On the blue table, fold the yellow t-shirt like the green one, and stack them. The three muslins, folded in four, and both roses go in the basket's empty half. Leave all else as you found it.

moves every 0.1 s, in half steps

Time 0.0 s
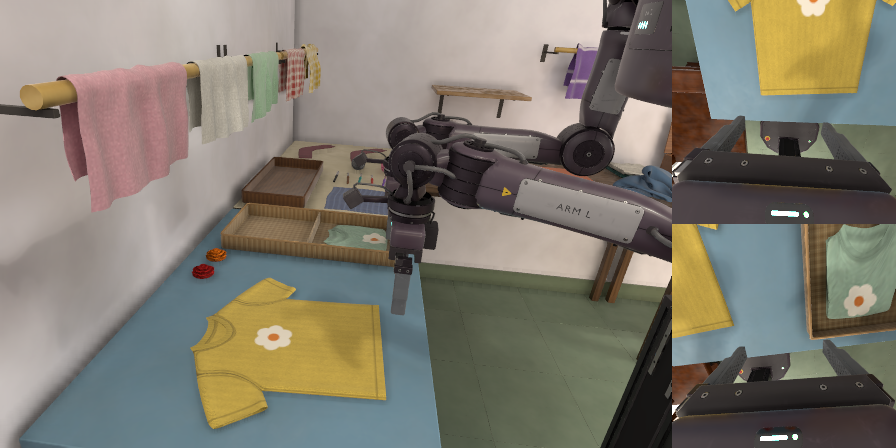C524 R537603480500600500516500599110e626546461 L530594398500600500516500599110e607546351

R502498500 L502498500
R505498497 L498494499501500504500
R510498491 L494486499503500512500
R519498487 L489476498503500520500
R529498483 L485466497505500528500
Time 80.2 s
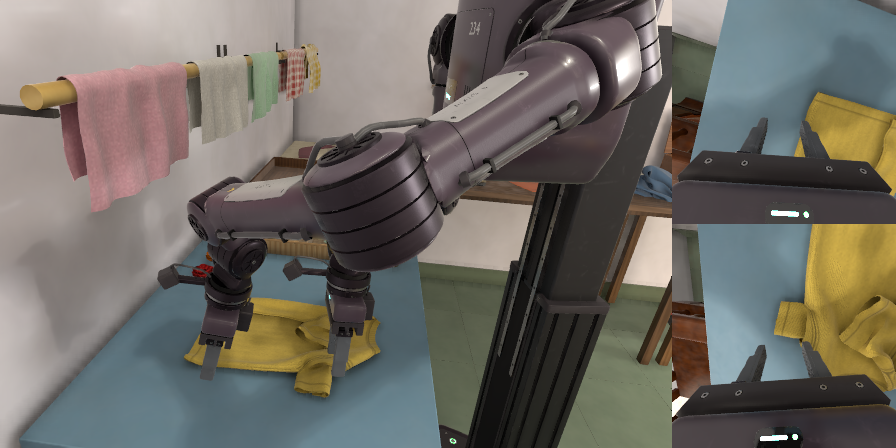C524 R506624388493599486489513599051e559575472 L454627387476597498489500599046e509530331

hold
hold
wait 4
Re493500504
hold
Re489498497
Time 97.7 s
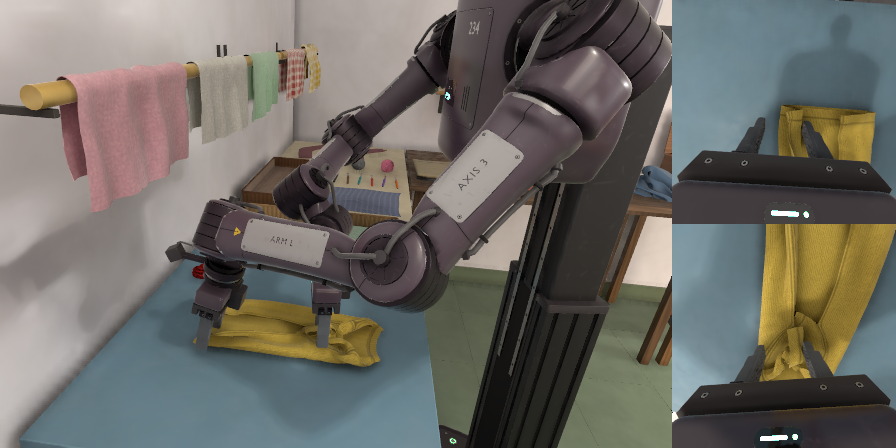C524 R499630413498600499492500600054e508552486 L447632411476597503514500599053e521559354

R504500517508500498500e471468491 L505502519512500497500
R504500526504500499500e480474509 L505500528
R506500532e483476523 L506498532500500500503
R508498531e484476527 L506498532
R505498530e486476526 L506498532
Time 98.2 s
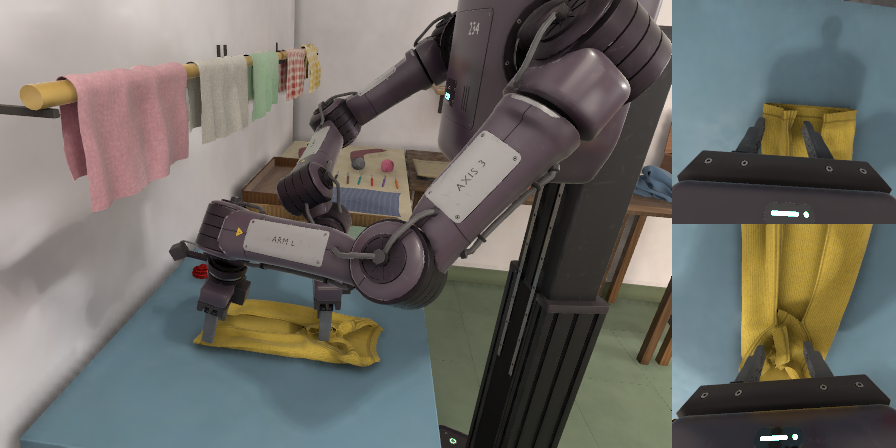C524 R500630420499600503492496600054e502545489 L448632418477597508514495599053e521559358

R505498530e485474524 L507500529
R508500531e490476525 L507500529500500500503
R508500531 L507500529
R505498530 L508500531
R506498532 L507500529
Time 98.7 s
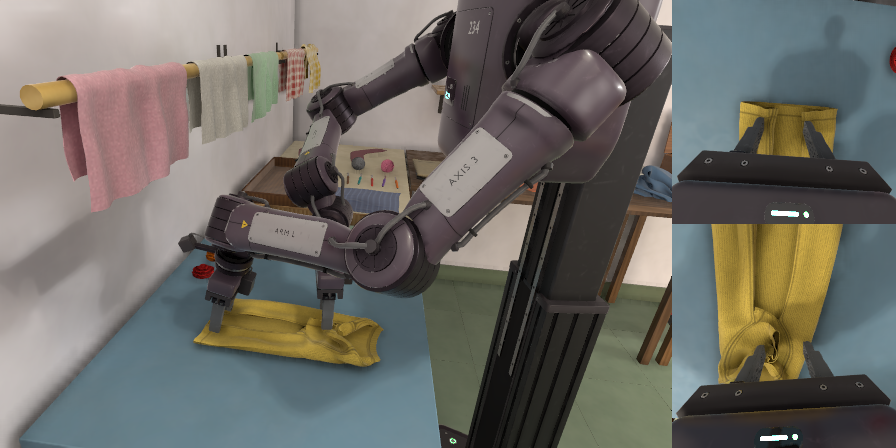C524 R501630428499600503492497600054e500540496 L449633426477597508513495599056e520559363

R508498531 L505498530
R507498529 L507498527
R507494527500498498500 L507494521500500502500
R512486524498496499500 L510488506501500504497
R513482519496496501500 L514482497501500504496
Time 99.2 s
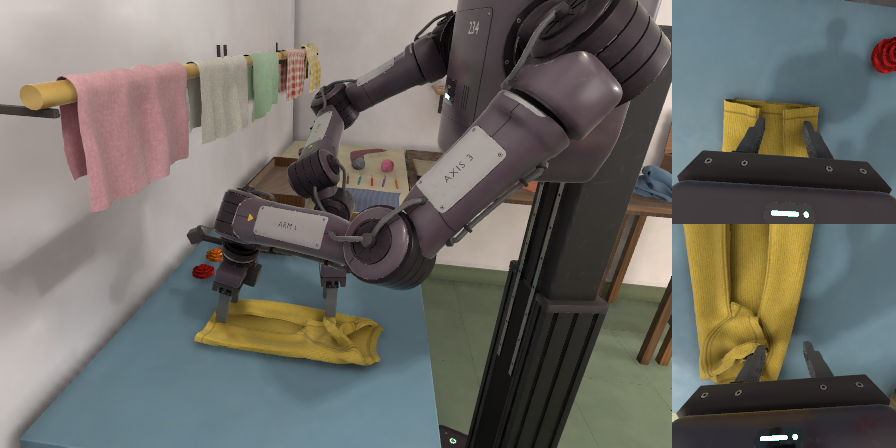C524 R503629436500600502490498600054e502539505 L451632433476597508514495599053e520559366

R514480517496496501500 L515480494501500504500
R514480517496494499500 L513478495501500506503
R515480519496494499500 L511480493501500506500
R512482518496494499500 L511482495501500504500
R512484516 L509482496
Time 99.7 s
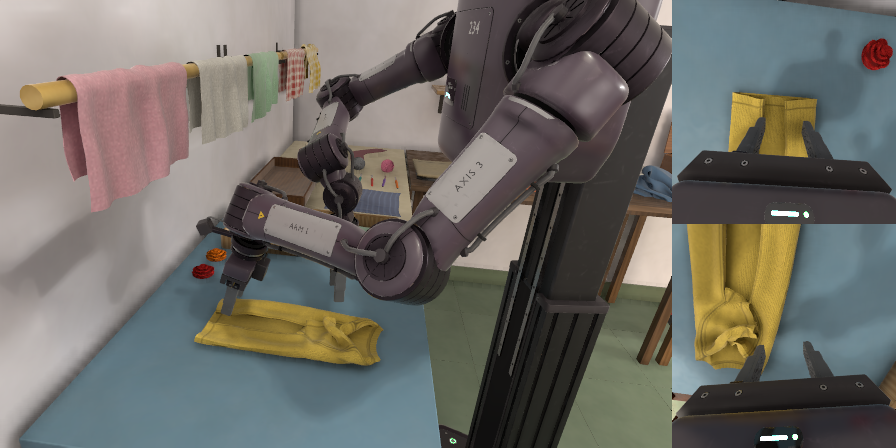C524 R506623441500600498485502599054e505536514 L454626431472595509514495599052e523561362

R509486512498496500500 L509486496500500502500
R508490508 L507490496
R505494505 L506494499500500502500
hold
R502498500500500498500
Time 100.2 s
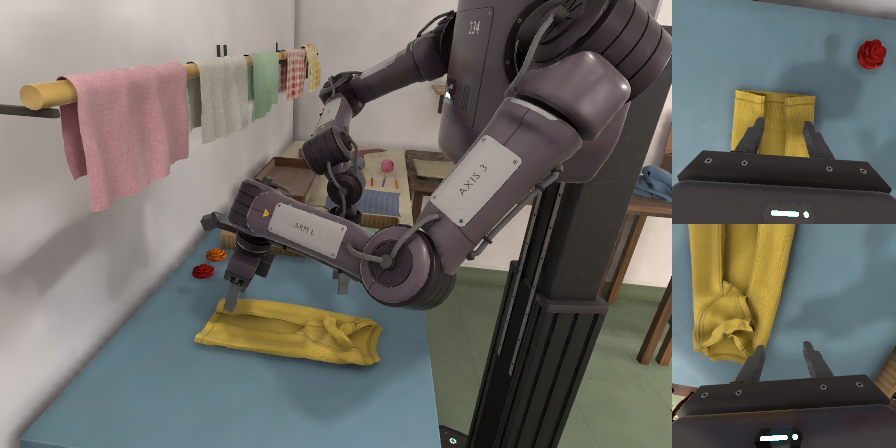C524 R508621444500600497483503599054e506535517 L455624431470595510514494599055e525562360

hold
hold
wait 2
L500498500
hold
hold
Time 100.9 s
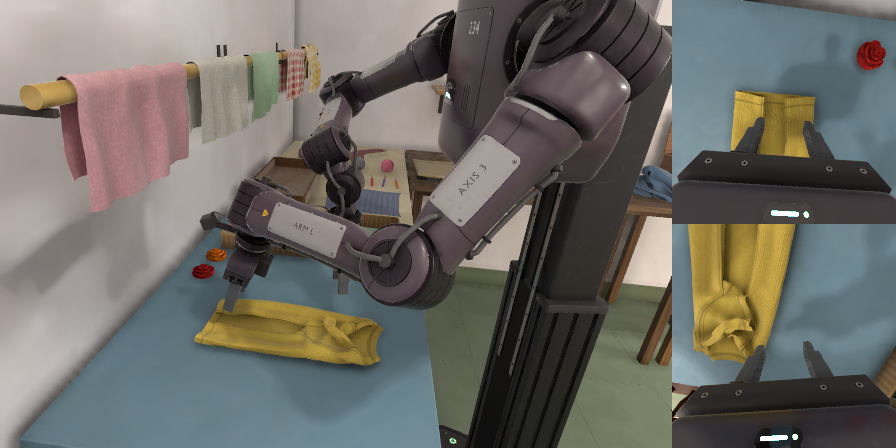C524 R508621444501600497483504599054e506535517 L455624431470595510514494599055e524562361

hold
R496500499500494502500 L503498495498506500500
R488500501499488504500 L504496491497514503497
R478500501499482506500 L503496485497522503500
R474500502500476508497e492486500 L504498483497528503500
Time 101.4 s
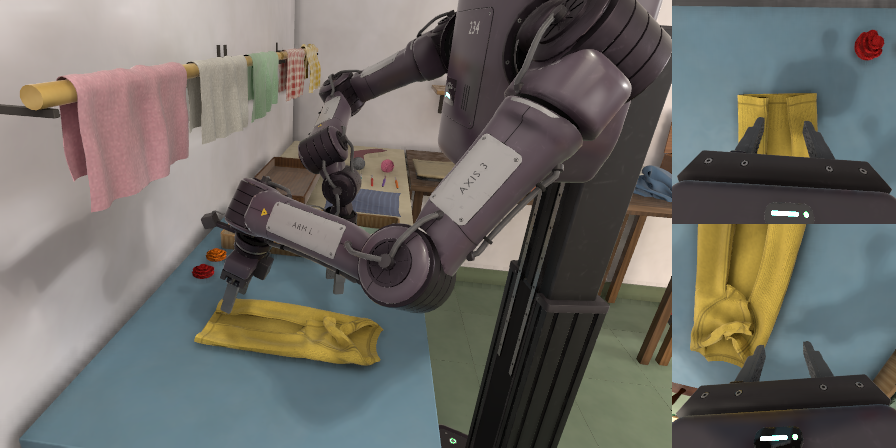C524 R504621444498600496473503596054e506534518 L455624429470595511527497596055e524561358

R472500503500474508500 L504498483495530503500
R472498503502474508500 L504496481495532503500
R472498503501476506500 L504496483495532503497
R472500503499476506497 L505498480495530503495
R472500505500474508500 L504496481495530503500e488482474
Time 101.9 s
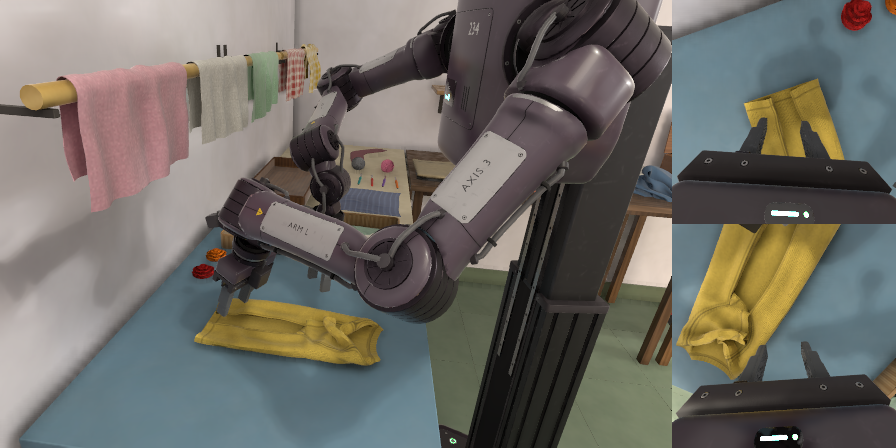C524 R496622445492600495450500587048e505530519 L456624424471594515554503584047e522559351

R472500503500474508500 L504496483495532503500
R472500503500476508500 L504498483495532503500
R472500503500476508496 L504498483497530503497
R470498503500474508500 L504496483497530503500
R472498503500474508500 L506496482495530503500
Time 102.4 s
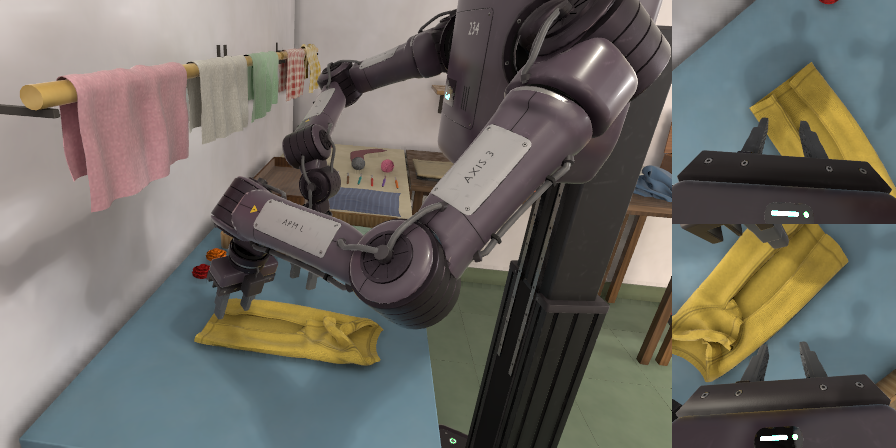C524 R487622446486599493430496572044e505528521 L456623419473594519576509564044e521555344

R472500503499474506500 L504496483495530503500
R472500503499476506497 L505498480495532503497
R472498503500476508500e494484501 L506498482495532503500
R472498503500474508500 L504496483495530503500
R472498503500474508500 L504496483497530503500
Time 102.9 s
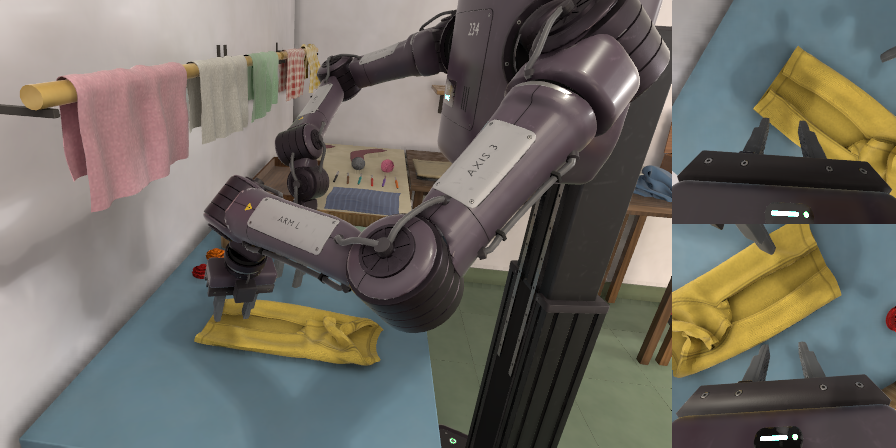C524 R479622447482598489415491552041e504524522 L457623415476595522591514538041e519551339

R472500503502476508497 L505498480497532503497
R472500503502476508500 L506496482495532503500
R473498500500474508500 L504496483495530503500
R474498502499474506500 L504498483495530503500
R472498503499474506497 L506498482495530505496
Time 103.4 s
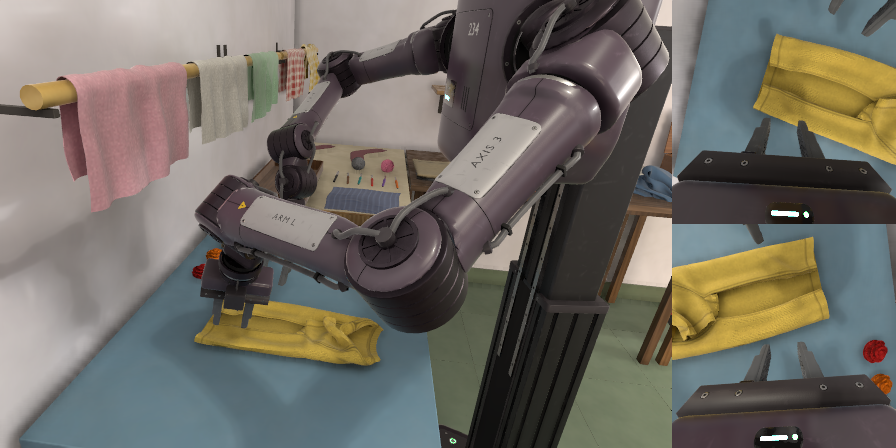C524 R471622447479597484406484530035e504522523 L458622409480595524598518509034e519548335

R472500503500476508500 L505496480495530505500
R472500503500476508500 L504498483497530503500
R468504495499482504500 L492504494496524501500
R460510487499488502500 L481510507496516499500
R456516478500494498500 L470516520
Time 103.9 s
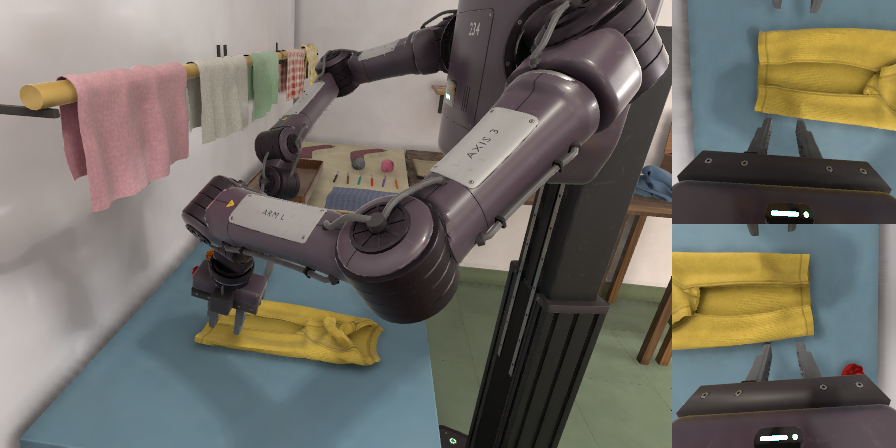C524 R461624446478595480403480514035e503522522 L455624408484596525597520487034e516545335

R452520472499498496500e471508447 L461520528499502496500
R455524474498500492500 L461524528500500490500
R460526481499500486500 L466526523499500486500
R472528488498500482500 L475528516498500482500
R483524496498500482500 L484524510498500482500
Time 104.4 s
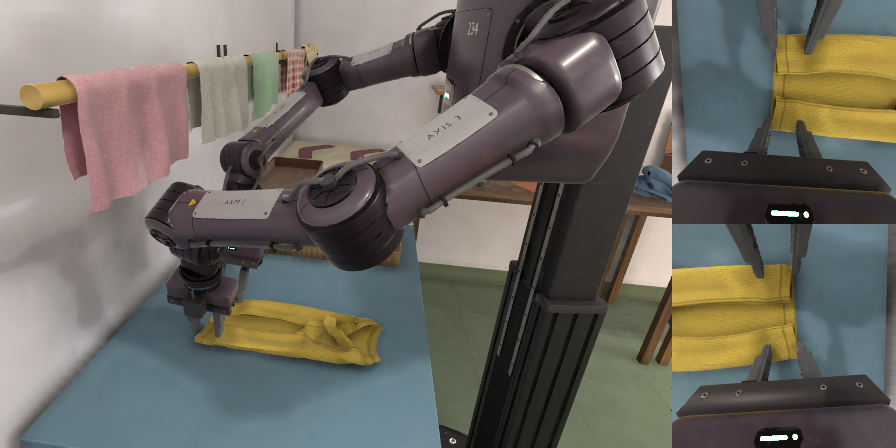C524 R449632440490597478401493513035e496525507 L446632414497597524599507486034e507543353

R492518500498500484500 L493518506496498484500
R500512498497500488500 L500512500498498490500
L504504499499500496500
R504498499500502500497 L505498497
R502496500500502502496
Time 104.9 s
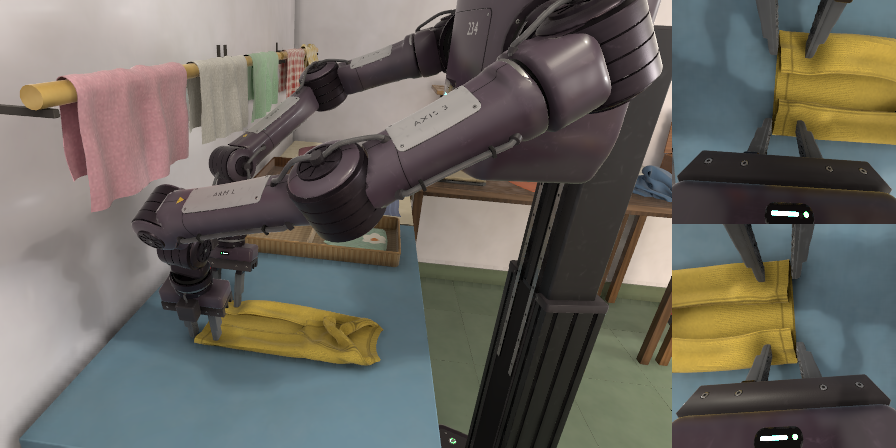C524 R449634440497597477401500514035e495527502 L445634415503597522599500486034e503540364

R500498500500500500509
hold
hold
hold
hold
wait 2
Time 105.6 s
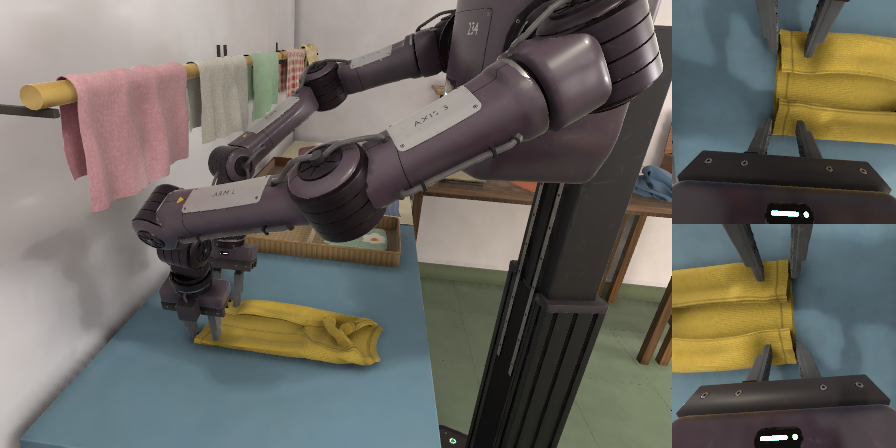C524 R448634440497597477401500514034e495527502 L445634415503597522599500486034e503540364

hold
hold
L506498499
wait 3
R502504501 L504502499
R502508501 L504506499
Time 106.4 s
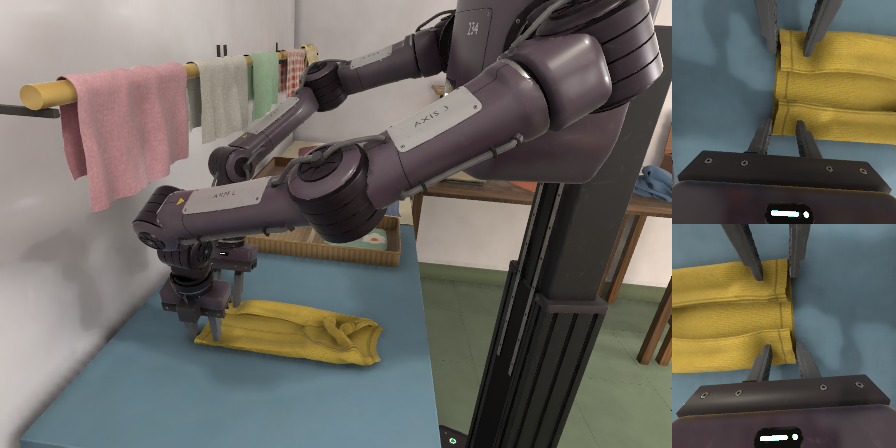C524 R448635441497597477401500514034e495527502 L445635415503597522599500486034e503540364

R504508499 L504508499
R504506499 L504506499
R504504499
hold
hold
R502504500502500500496 L504502499500500500495
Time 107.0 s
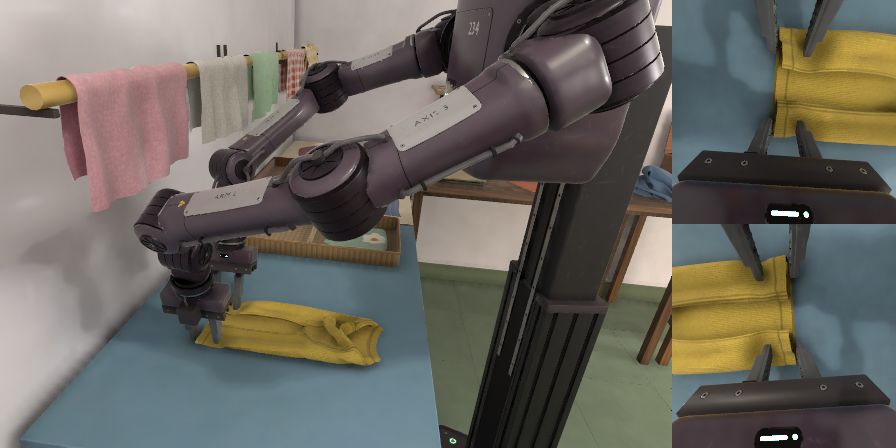C524 R448636440497597477401500514034e495528501 L445636415503597522599500486034e503541365

hold
R504502499500500502495
hold
R502504501
hold
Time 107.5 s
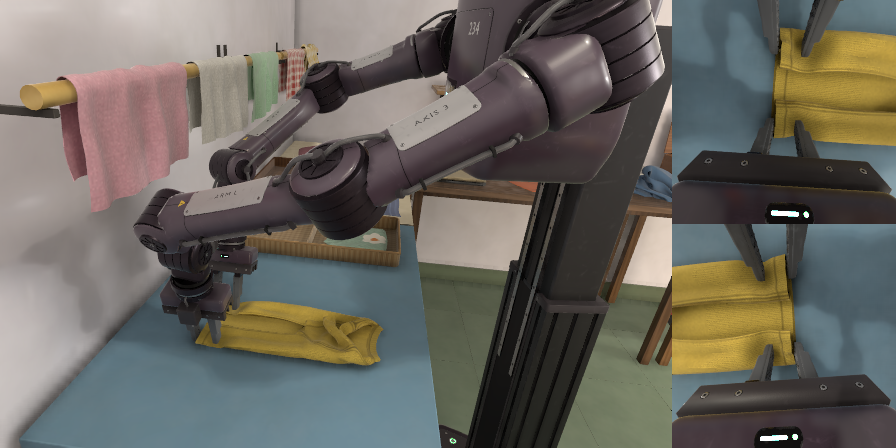C524 R449636440497597477401500514029e495528501 L445636415503597522599500486029e503540366

R502504501500500500497 L502502500500500500497
R504504501
R504504501502500500496 L504502499500500502496
L506502499
R504504501500500502496 L505502497500500500496
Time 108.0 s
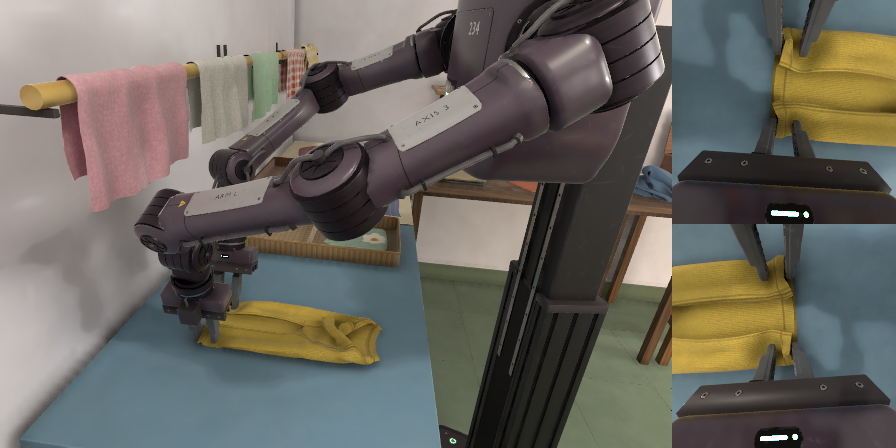C524 R449636440498597477401501514022e495528501 L445636415503597522599500486022e503541365

R506504501 L508502498
R506504501500500500496 L508502498500500502496
R508504500
R506504501502500500496 L507502496500498500497
R508504500
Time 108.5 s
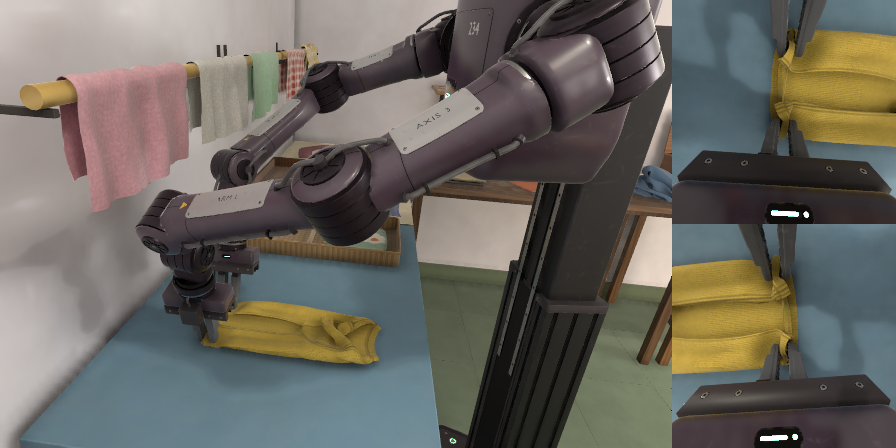C524 R450636440497597477401500514011e496528502 L446636415503597523599500486012e504541363

R506504501500500502496 L508502498500500500495
R508504500 L508502498
L508502498
R508504500502500500495 L510502498
R510504500 L510502498
